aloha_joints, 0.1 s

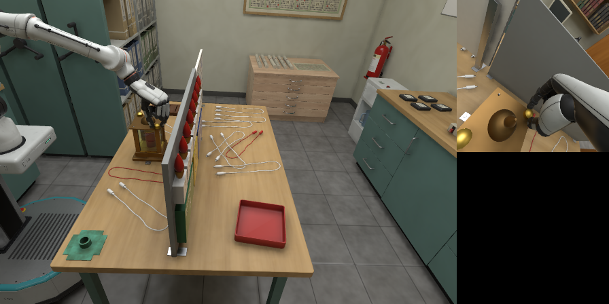R joints -2 20 90 -21 40 -3, 743 11 192, -2 -10 -100, 100 -1 -2, 5, tips 12 47 176, 29 86 179, 9 63 99, -14 59 88, -30 57 80. Torso joints 471. Base. Camera 993 -990 753, 5 82 -57, 100 -2 6
[-0.029, 0.341, 1.578, -0.360, 0.703, -0.057, 0.04, 0.012, 0.047, 0.176, 0.029, 0.086, 0.179, 0.009, 0.063, 0.099, -0.014, 0.059, 0.088, -0.030, 0.057, 0.080, 0.471, 0.000, 0.000, 0.000]

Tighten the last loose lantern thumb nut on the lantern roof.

[-0.029, 0.340, 1.579, -0.358, 0.701, -0.056, 0.00, 0.025, 0.059, 0.173, 0.024, 0.073, 0.175, 0.009, 0.063, 0.098, -0.014, 0.059, 0.088, -0.030, 0.057, 0.080, 0.471, 0.000, 0.000, 0.000]
